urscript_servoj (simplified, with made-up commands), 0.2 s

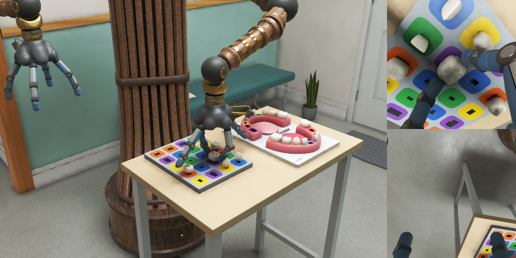R joints 74 77 -91 121 78 -96 -43, 557 -378 231, 0 0 -100, 0 100 0, 195, tips 0 -110 179, 109 0 179, 0 109 179, -109 0 179. L joints 35 75 -106 84 76 -73 -94, 727 167 49, 0 0 -100, 84 54 0, 43, tips 0 31 179, 144 0 159, 0 -31 179, -146 0 157. Torso joints 410. Base. Camera 1859 -44 689, -89 11 -43, 13 99 -2
right: servoj([1.2933, 1.3365, -1.5922, 2.1142, 1.3571, -1.6714, -0.7582])
right: rq_move(0)
right: set_thumb([0.000, -0.110, 0.179])
right: set_index([0.109, 0.000, 0.179])
right: set_middle([0.000, 0.109, 0.179])
right: set_ring([-0.109, 0.000, 0.179])
left: servoj([0.6166, 1.3125, -1.8467, 1.4719, 1.3244, -1.2774, -1.6465])
left: rq_move(199)
left: set_thumb([0.000, 0.031, 0.179])
left: set_index([0.144, 0.000, 0.159])
left: set_middle([0.000, -0.031, 0.179])
left: set_ring([-0.146, 0.000, 0.157])
set_torso([0.410])
set_base([0.000, 0.000, 0.0000])

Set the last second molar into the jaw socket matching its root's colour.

left: servoj([0.6162, 1.3133, -1.8471, 1.4706, 1.3253, -1.2768, -1.6469])
left: rq_move(204)
left: set_thumb([0.000, 0.028, 0.179])
left: set_index([0.147, 0.000, 0.157])
left: set_middle([0.000, -0.028, 0.179])
left: set_ring([-0.146, 0.000, 0.158])
set_base([0.000, 0.000, -0.0005])
